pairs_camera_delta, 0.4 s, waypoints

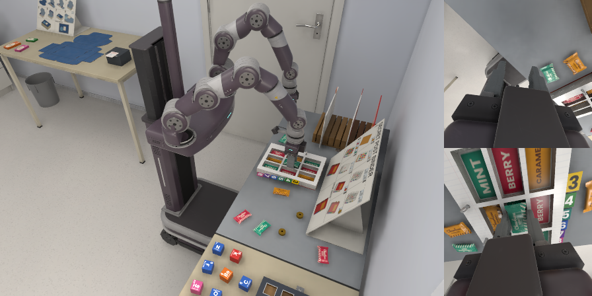R 295 58 1388, 5 75 66, -45 61 -65, 32. L 308 -168 1583, 4 75 66, 20 64 -74, 46. Base. Camera 1016, -5 -75 -66

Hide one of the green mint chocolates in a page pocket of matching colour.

R: position x=+0 y=+1 z=+0 rotation rx=+0.0 ry=+0.0 rz=+0.0 grip=+14 | L: position x=+0 y=+0 z=+0 | base forward=+0 left=+0 turn_left=+0.0
